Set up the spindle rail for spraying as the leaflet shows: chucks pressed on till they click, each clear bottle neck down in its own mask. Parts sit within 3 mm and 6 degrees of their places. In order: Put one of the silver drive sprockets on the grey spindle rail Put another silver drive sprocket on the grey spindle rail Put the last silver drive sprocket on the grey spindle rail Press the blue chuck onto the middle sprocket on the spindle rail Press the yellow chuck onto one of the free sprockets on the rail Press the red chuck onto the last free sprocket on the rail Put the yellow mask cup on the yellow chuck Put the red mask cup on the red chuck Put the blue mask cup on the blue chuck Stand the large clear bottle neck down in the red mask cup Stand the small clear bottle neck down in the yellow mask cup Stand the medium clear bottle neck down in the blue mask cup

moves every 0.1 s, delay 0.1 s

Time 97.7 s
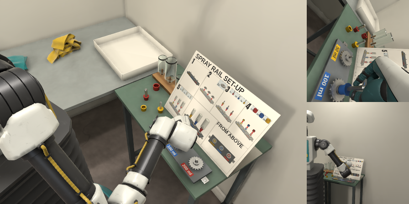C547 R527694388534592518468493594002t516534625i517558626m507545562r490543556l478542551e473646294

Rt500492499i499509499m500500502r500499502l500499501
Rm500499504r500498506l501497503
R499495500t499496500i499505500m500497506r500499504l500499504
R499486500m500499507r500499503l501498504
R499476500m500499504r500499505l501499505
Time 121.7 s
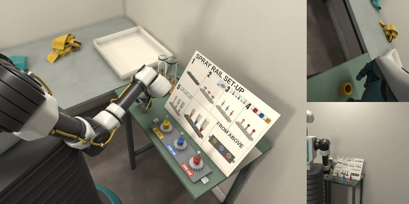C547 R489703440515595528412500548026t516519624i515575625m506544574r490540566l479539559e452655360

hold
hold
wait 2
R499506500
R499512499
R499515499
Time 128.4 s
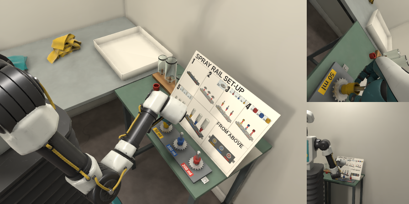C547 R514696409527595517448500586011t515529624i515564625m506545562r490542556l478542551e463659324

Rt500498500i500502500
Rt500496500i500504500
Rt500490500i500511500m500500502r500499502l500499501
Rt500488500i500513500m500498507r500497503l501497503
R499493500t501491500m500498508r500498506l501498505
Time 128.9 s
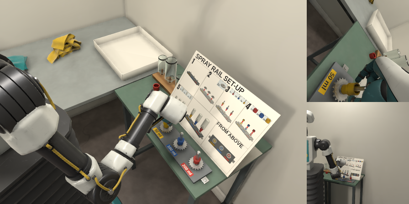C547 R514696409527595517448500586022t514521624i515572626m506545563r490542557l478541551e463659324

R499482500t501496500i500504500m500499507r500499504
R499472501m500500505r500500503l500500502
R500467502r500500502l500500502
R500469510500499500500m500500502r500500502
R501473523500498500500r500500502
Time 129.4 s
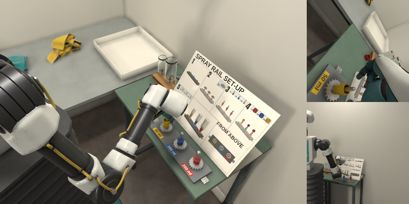C547 R514686409528595517448500586031t515515624i515579626m506543573r490540563l478539557e465658324

R500481539500498500500m500500501r500500502l500500502
R498491552500498499500r500500502
R494501560r500500502
R491509563501499498500l501500501
R489514562
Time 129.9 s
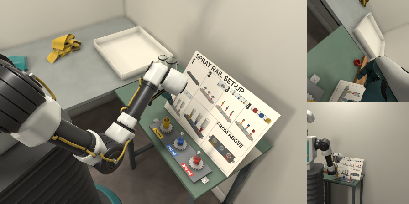C547 R514682430527594518446500584031t515515624i515578626m506543574r490540566l478539559e463656346

R488516560501501498500
R488518558501502498500
R487520558501503498500
R487524555501503498500
R486527551501504498500
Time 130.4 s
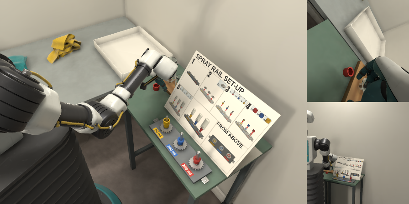C547 R509691458529594518447500585031t515515624i515578626m506543574r490540566l479539559e457648371

R487528543
R488524533501503499500
R491516521
R495508509
hold
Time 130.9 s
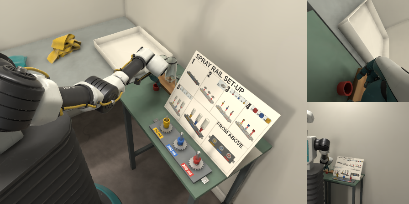C547 R504702475531593517451500587031t515515624i515578626m506543574r490540566l479539559e458635385

R499499499
hold
R499499499
R499505499
R499512499
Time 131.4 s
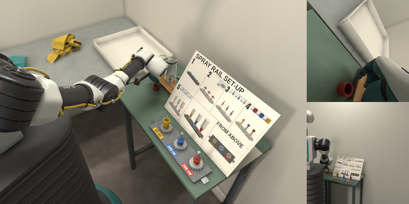C547 R504702475531593518451500587031t515515624i515578626m506543574r490540566l479539559e458635386

R499514499
R499512500
hold
R499502500
hold
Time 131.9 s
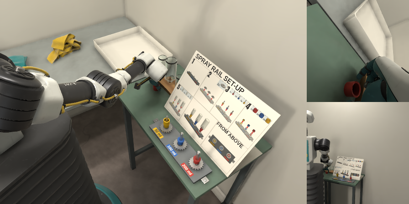C547 R504708475531593518451500587031t515515624i515578626m506543574r490540566l479539559e460631388

hold
hold
R499497499t500505500i500495500
R499497498
Rt500505500i500495500
Rt500504500i500494500
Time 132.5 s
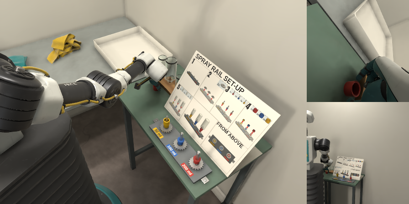C547 R504708475531593518451500587025t515519624i515574626m506543574r490540566l479539559e460632388

R499497500t500504500i500494500
Rt500504500i500494500
Rt500504500i500494500
Rt499504500i500494500
Rt500503500i501496499
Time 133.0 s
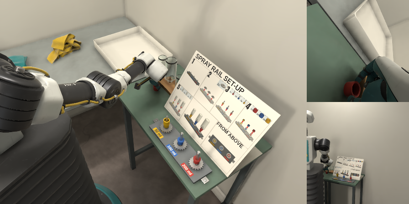C547 R504708475531593518451500587017t515523625i515568626m506543574r490540566l479539559e460632387

R499497499t500508498i501491497m500500498r500501498l500500498
R499490499t501514496i502486495m500500497r500500497
R500481497500501499500t502515496m500500497r500500497l501500497
R502472491500504499500t501516496i502486496m500500497r500500497
R505467483500507500500m500500497r500500497l501501497
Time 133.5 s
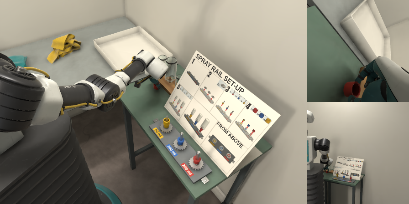C547 R505704475532593518451500587015t515524624i515565625m507543571r490540563l479539557e458634386

R510463473500511500500m500500497r500500497
R514460463500515500500m500500497r500500497l500500498
R517463455500518500500m500500497r500500497l500500498
R519466450500520500500
R519473447499520500500m500500497r500501498l500501498
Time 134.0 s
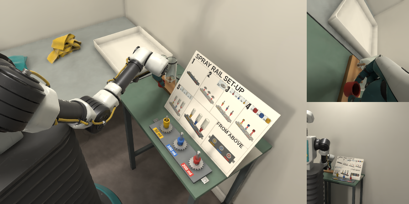C547 R511687459535593511471499596015t515524624i515566625m507544566r491540559l479540553e451647375

R519478445499520500500
R519483443499520500500
R519487441500519500500t502515497m500501498r499501499l500501499
R519490441500518500500
R519493440499518500500
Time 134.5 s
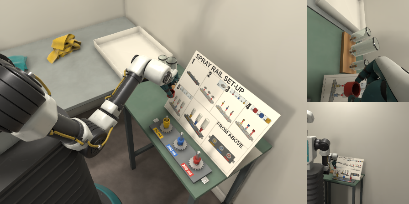C547 R520679432536593500502499600016t515524624i515566625m507544563r490541557l479541551e449656359

R519494441499518500500m500501500r500501499
R519495441499517500500
R519496441500516500500
R520497440500516500500
R520499441500516500500
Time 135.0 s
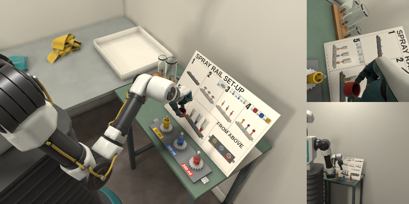C547 R529677404535593490530499596016t516524624i515566625m507545563r490542556l478541551e455661336

R520500441499516500500
R519503443499516500500
R519504444499515500500
R516505453500513500500
R513504463500510500500
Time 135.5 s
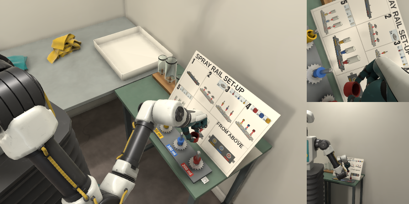C547 R538678376531593481553500585016t516524624i515566625m507545563r490542556l478541551e467653304

R507502477500506500500
R503500490
R500499498
hold
hold
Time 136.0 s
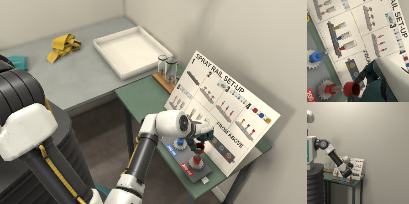C547 R541679368529593479558500581016t516524624i515566625m507545563r490542556l478541551e473644290

hold
hold
R500499501
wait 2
R500500501
R500504502
R500508502
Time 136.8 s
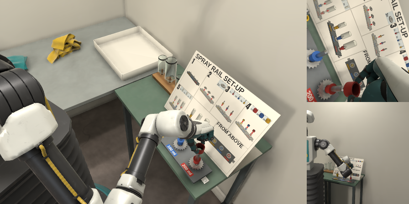C547 R541680368529593479558500581016t516524624i515566625m507545563r490542556l478541551e473644290

R499510502t500515496r500501499
R499510501
R499512500
R499515500
R499519500
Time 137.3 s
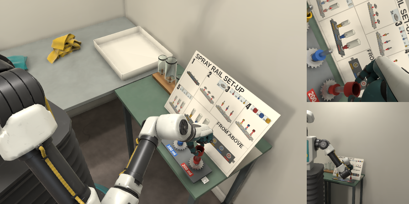C547 R541684368529593479558500581016t515524624i515566625m507545563r490543556l478541551e469647292

R499520501
R500518501
R499515501
R499508501
R499503501
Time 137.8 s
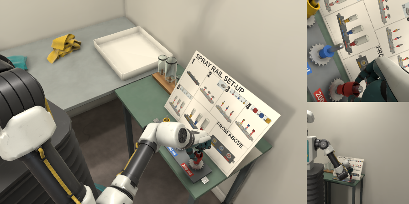C547 R541693368529593479558500581016t515524624i515566625m507545563r490543556l478541551e465651295

hold
hold
Rt501507499i501493499
R500498500t501500500i500499500
Rt500498500i500502500
Rt500496500i500504500
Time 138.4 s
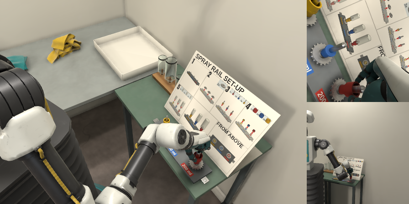C547 R541694368529593479558500581018t515523624i515567626m507545563r490543556l478541551e464651296

Rt499493500i500509500m500499503r500499502l500499501
R499497501t500494500m500499506r500497503l500498505
R499488501t500498500r500498506l500499504
R499477501i500501500m500500506r500499504l500499503
R499468501500501499500m499500505l500500502
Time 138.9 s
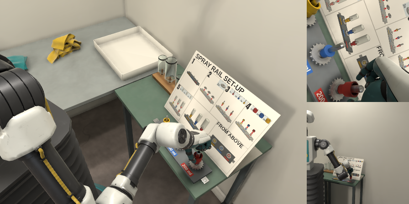C547 R541692368529593479558500581028t515517624i515576626m507544568r490540560l478540555e465651295

R496464501501502498500m499499505r500500502
R490464501502503493500l501500502
R483465502503504488500r500500502
R473469501504504484500r500500502l500500502
R466470501505504481500r500500502l500500502
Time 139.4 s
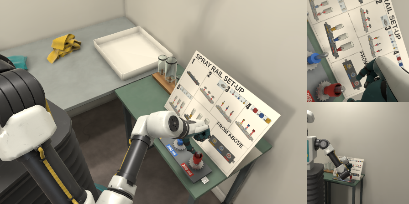C547 R538676368538590481561491579027t515518624i515576626m506543574r490540563l479539557e467647290

R461475499505503480500r500500502
R461479498505502479500r500500502
R463484498505501479500
R467487498505501481500
R474491499504500485500
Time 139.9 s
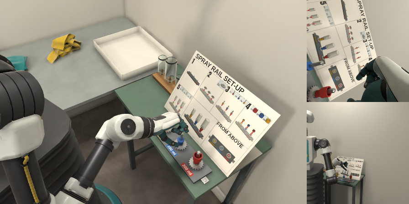C547 R522665367565575486557465574027t515518624i515576626m506543574r490540566l478539559e437656293

R481493500503500488500
R490496501501499493500
hold
hold
hold
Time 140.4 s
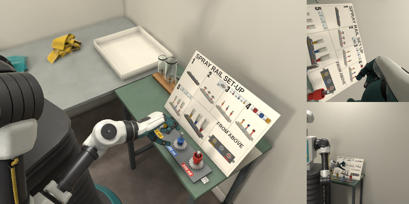C547 R516663367574566488551455573027t515518624i515576626m506543574r490540566l478539559e421655293

hold
hold
R499499502
R499499503
R499499503
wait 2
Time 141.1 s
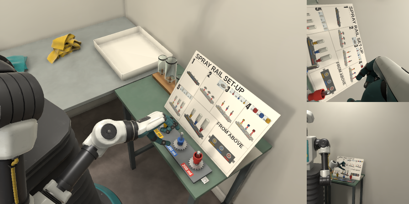C547 R516663367574566488551455573027t515518624i515576626m506543574r490540566l478539559e421655293

hold
B500498501
B501492502
B502484505
B503474507
B503466510
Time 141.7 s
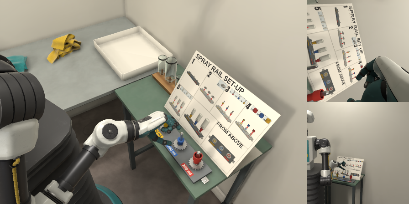C547 R517662367574566489551455574027t515518624i515576626m506543574r490540566l478539559e424655292

B504459512
B505454514
B506449515
B506446516
B507445517
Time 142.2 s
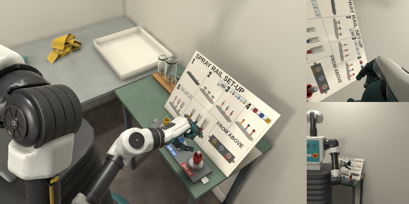C547 R536663361575566492548455576027t515518624i515576626m506543574r490540566l478539559e445655282

B507446516
B506448516
B505451515
B505456513
B504462511
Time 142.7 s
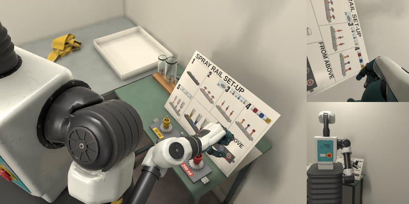C547 R560663356575566496543455578027t515518624i515576626m506543574r490540566l478539559e473655273

B503470509
B502478507
B501488504
hold
hold
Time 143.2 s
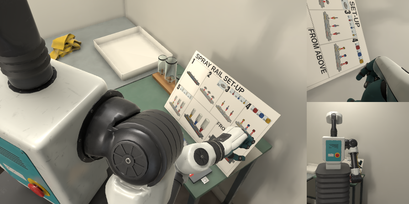C547 R572663354575566499541455580027t515518624i515576626m506543574r490540566l478539559e486656269

hold
hold
hold
hold
hold
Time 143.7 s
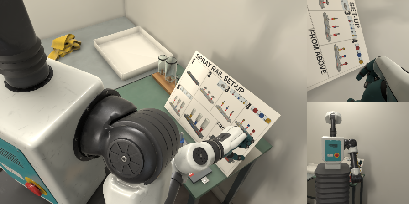C547 R571663354575566499541455579027t515518624i515576626m506543574r490540566l478539559e488655268

hold
hold
R500497503
R502493508502498498500
R504486516505496495500
